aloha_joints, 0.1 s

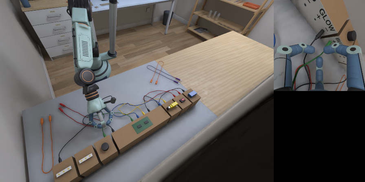R joints 21 9 104 61 19 -5, 615 -159 51, 71 -3 -70, 28 -91 31, 24, tips 0 -20 132, 17 10 132, -18 11 132. Torso joints 25. Base. Camera 885 -190 636, -50 38 -78, 54 84 6
[0.365, 0.149, 1.817, 1.060, 0.330, -0.090, 0.17, 0.000, -0.020, 0.132, 0.017, 0.010, 0.132, -0.018, 0.011, 0.132, 0.025, 0.000, 0.000, 0.000]

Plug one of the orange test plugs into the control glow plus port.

[0.257, 0.032, 1.978, 1.180, 0.178, -0.072, 0.17, 0.000, -0.020, 0.132, 0.017, 0.010, 0.132, -0.018, 0.011, 0.132, 0.025, 0.000, 0.000, 0.000]
